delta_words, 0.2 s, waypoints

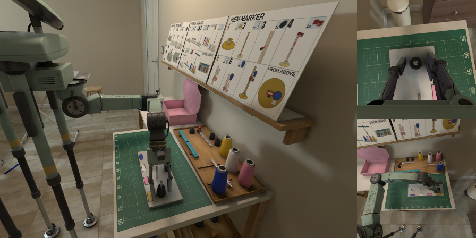R -44 507 471, 11 87 -48, -98 0 -22, 49. Base. Camera 549, 2 43 90, 100 -4 0

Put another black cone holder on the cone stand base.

R up 25 tipaway 0 B500499500
